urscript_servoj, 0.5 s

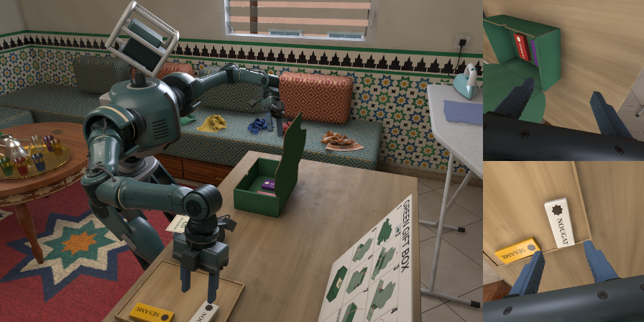R joints 89 56 -76 52 -111 100 -90, 529 -561 107, -2 -21 -98, 99 -11 0, 56. L joints 97 77 -91 113 113 -59 25, 453 243 143, 30 -57 -76, 22 82 -53, 80. Torso joints 287. Base. Camera 837 -1051 725, -34 82 -47, 93 37 -2
servoj([1.5505, 0.9763, -1.3312, 0.9104, -1.9287, 1.7419, -1.5725]) # right
rq_move(125) # right
servoj([1.6976, 1.3372, -1.5846, 1.9808, 1.9691, -1.0292, 0.4438]) # left
rq_move(69) # left
set_torso([0.287])
set_base([0.000, 0.000, 0.0000])

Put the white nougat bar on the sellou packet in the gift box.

servoj([1.4049, 0.9826, -1.3412, 0.9192, -1.9070, 1.5971, -1.5232]) # right
